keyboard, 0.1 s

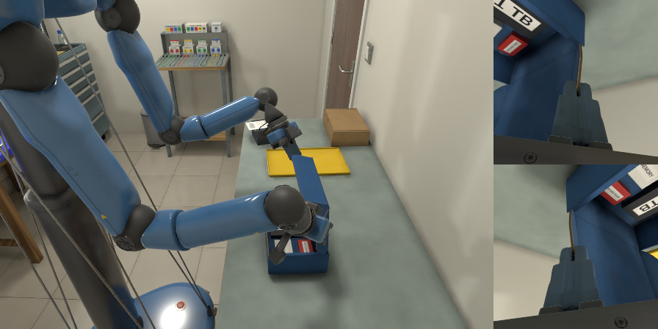R 149 560 541, 42 79 45, -79 6 61, 2. L 145 560 852, 44 78 -44, 76 -7 65, 2. Base. Camera 745, -2 55 83, 100 3 0

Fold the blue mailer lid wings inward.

R> a4 f1 w4 e6 x2 L> a4 f1 s4 k1 q6 x2
